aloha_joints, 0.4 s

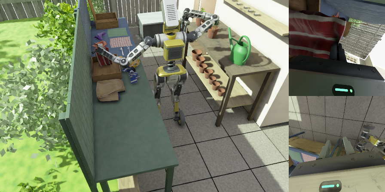R joints 135 63 -111 123 -76 88 -53, 385 -251 1135, 26 -1 -97, -91 -34 -24, 40. L joints 140 128 -113 82 109 -55 35, 330 680 1036, 93 1 -37, 37 1 93, 4. Torso joints 440. Base. Camera -1727 569 2112, 74 -12 -66, -19 -98 -3
[2.437, 2.237, -1.970, 1.422, 1.911, -0.963, 0.618, 0.03, 2.361, 1.104, -1.941, 2.141, -1.323, 1.544, -0.928, 0.36, 0.440, 0.000, 0.000, 0.000]

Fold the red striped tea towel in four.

[2.493, 2.258, -2.058, 1.386, 1.929, -0.914, 0.547, 0.06, 2.361, 1.104, -1.941, 2.141, -1.323, 1.545, -0.928, 0.37, 0.440, 0.000, 0.000, 0.000]
